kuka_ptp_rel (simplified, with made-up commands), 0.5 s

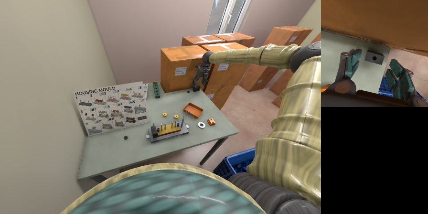R joints 122 53 38 81 112 63 -163, 843 -532 86, 12 0 -99, -1 -100 0, 76. Torso joints 574. Base. Head -13 46. Camera 129 -20 624, 68 -16 -72, -23 -97 0

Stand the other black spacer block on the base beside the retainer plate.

PTP_REL {A1 -0.67, A2 -0.14, A3 0.07, A4 -0.29, A5 -0.03, A6 -0.49, A7 -0.08}
